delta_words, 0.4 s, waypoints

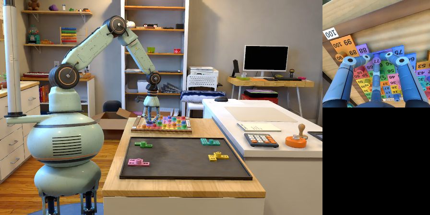R -55 440 1677, -6 100 -4, 74 7 67, 17, tips 0 -16 146, 14 9 147, -14 8 146. Base. Camera 1197, 0 21 98, 100 -2 0

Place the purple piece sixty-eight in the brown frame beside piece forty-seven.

R right 0 tipaway 1 open 9t500495500i504502500m496502500 B500500500
